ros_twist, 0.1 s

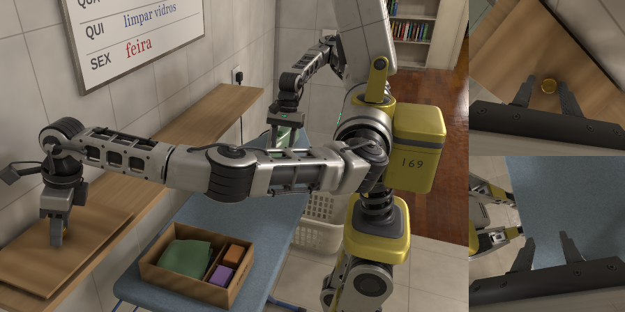R 290 -139 1050, 2 28 -96, 100 -5 0, 44. L 586 509 1153, 23 12 -97, 47 -88 0, 43. Base. Camera 57 941 1653, 30 -81 -50, -94 -33 -2

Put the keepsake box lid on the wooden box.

right_twist: {linear: {x: -0.005, y: -0.142, z: 0.000}, angular: {x: -0.05, y: 0.02, z: 0.00}}
right_gripper: {position: 0.044}
left_twist: {linear: {x: 0.004, y: 0.003, z: -0.010}, angular: {x: 0.00, y: 0.00, z: 0.00}}
left_gripper: {position: 0.043}
cmd_vel: {linear: {x: 0.000, y: 0.000}, angular: {z: 0.00}}
